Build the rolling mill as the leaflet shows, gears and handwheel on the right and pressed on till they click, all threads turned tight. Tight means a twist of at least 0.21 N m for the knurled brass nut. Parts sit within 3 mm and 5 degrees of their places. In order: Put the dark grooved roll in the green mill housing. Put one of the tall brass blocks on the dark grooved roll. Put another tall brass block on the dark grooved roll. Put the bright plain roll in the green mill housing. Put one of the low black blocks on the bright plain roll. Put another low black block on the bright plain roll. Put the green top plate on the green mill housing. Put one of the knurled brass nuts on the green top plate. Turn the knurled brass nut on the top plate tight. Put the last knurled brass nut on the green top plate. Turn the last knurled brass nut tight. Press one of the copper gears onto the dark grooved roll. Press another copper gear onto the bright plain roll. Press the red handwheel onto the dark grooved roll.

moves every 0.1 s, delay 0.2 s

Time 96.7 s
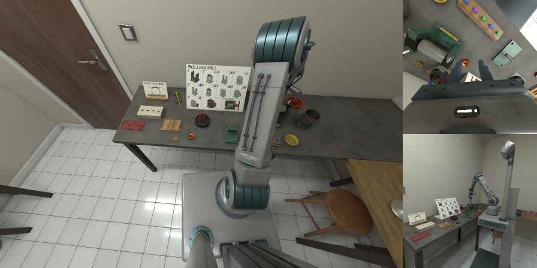C558 R592646385500600500423500436041e541540333

R446530482500471500500
R447530482500471500500
R449531483500472500500
R454531485500475500500
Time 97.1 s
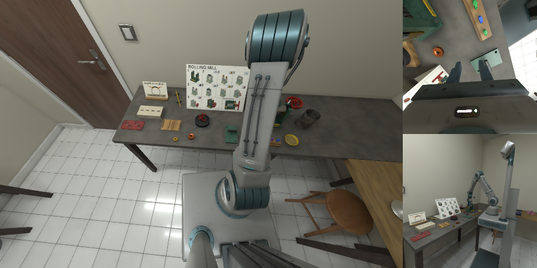C558 R570658377500600500457500410041e535536328

R464529488500480500500
R475526492500486501500
R486520495500492501500
R494513498
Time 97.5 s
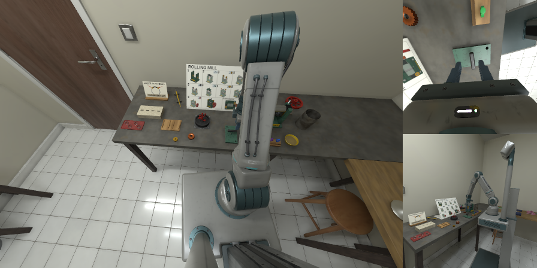C558 R551672371500600500491500400041e532537330

R498506499
hold
hold
R500502500e496502503
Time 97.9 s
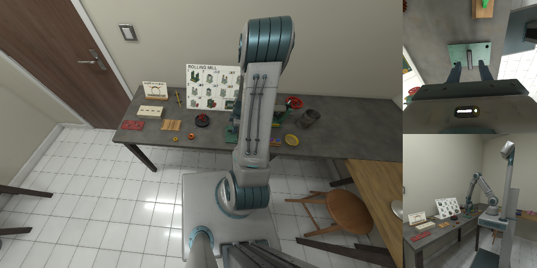C558 R550676371500600500494500400041e532539332

R500506500500501500500e496505505
R499512500e500508509
R499516500500501500500
R499518500500501500500
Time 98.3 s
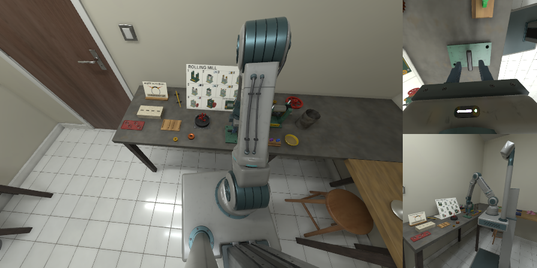C558 R550678371500600500493500400041e531541334

R499519500
R499514500500501500500
R500509500
R500504500
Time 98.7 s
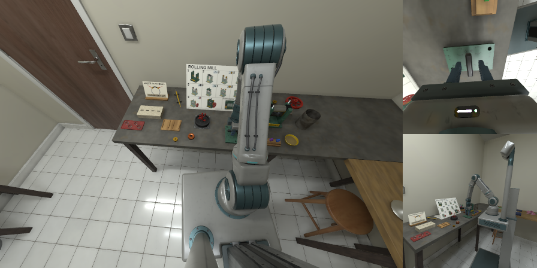C558 R549686370500600500491500400041e533545339

hold
hold
R500500500500500500460
hold
hold
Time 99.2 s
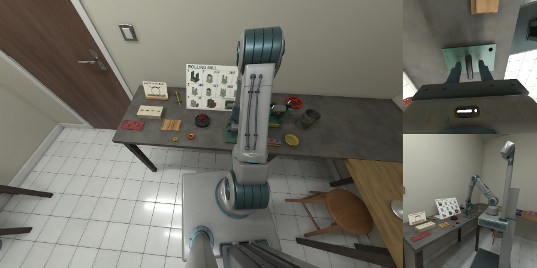C558 R549687370500600500491500400041e533546340

hold
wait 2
R501496500
R502491501500502500500
R507480503500505500500
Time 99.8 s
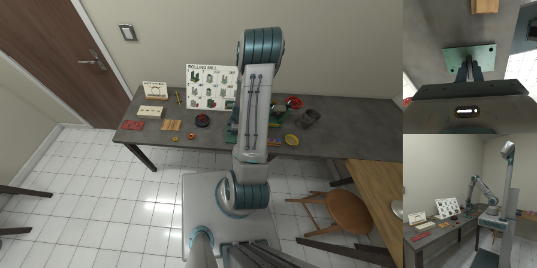C558 R549687370500600500491500400014e533546340

R513470505500510500500
R521458508501516500500
R528452511501521500500
R534449513500525500500
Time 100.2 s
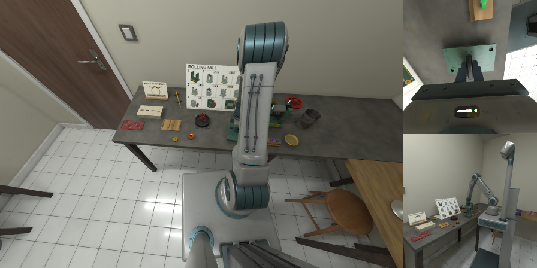C558 R553679372500600499481499402014e532543336

R536449515500527500500
R537449516501528500500e498492488
R538449515501528499500
R538451515500528499500
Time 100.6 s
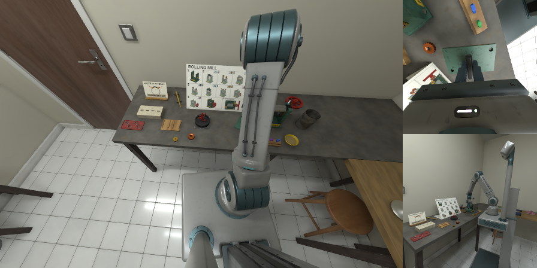C558 R569656378499600500442499418014e531535326

R540455516500528500500
R544464517500528500500
R548473519501528500500
R551483521501528500500
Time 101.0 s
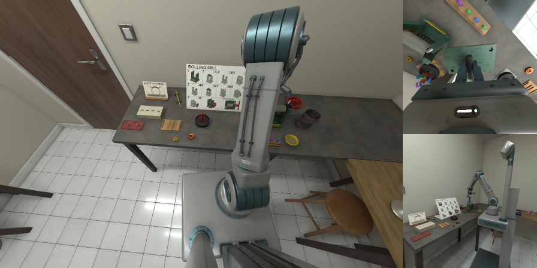C558 R586638385500600499414499448014e534536328

R555491522500528499500
R554498521500526499500e526533533
R550502520500524499500
R540504517501519500500
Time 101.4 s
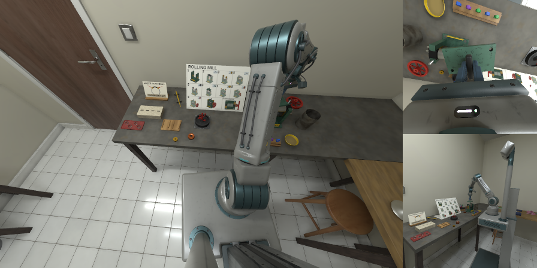C558 R605634393500600499402500482014e541543336

R530506512501514500500
R517506507501508500500
R507505503500504499500
hold
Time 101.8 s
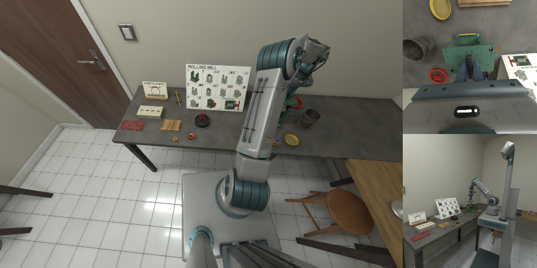C558 R620637399499600500400499507014e551555346

hold
hold
R500497499
hold
hold
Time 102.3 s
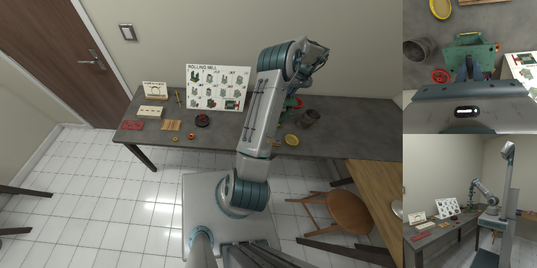C558 R622639399500600500400500509014e553557347

hold
hold
R499496499
hold
hold
R499497499
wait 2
R500498500
R500500501
R500504501
R500507500
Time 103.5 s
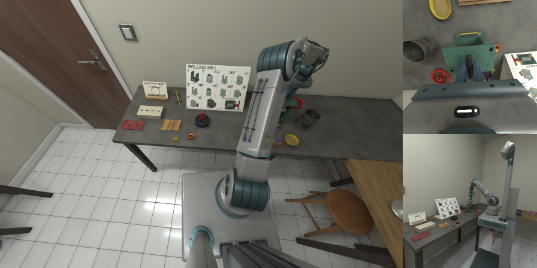C558 R621639399500600500400500509014e553557347

R500510499
R500511500
R499512500
R499511499
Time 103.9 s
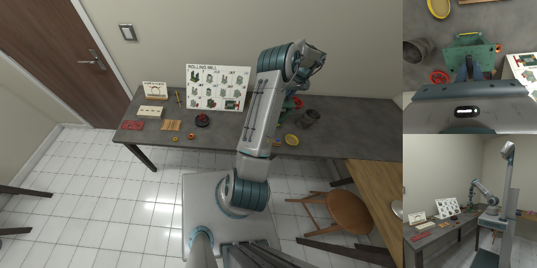C558 R622644400500600500400500509014e553559348

R499507499
R499503499
hold
hold
